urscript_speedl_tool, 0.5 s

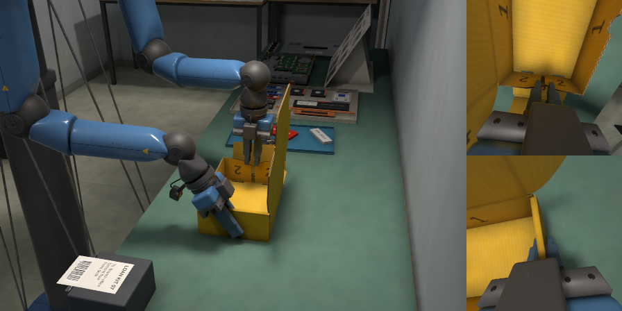R -4 630 837, 53 84 -12, -23 0 -97, 13. L 39 583 1067, -2 100 0, -97 -2 26, 15. Base. Camera 657, -1 47 88, 100 2 0

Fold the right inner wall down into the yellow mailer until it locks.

speedl(in_tool([0.000, 0.000, 0.000, 0.00, 0.00, 0.00]), a=5) # right
rq_move(178) # right
speedl(in_tool([0.000, 0.000, 0.000, 0.00, 0.00, 0.00]), a=5) # left
rq_move(209) # left
set_base([0.000, 0.000, 0.000])
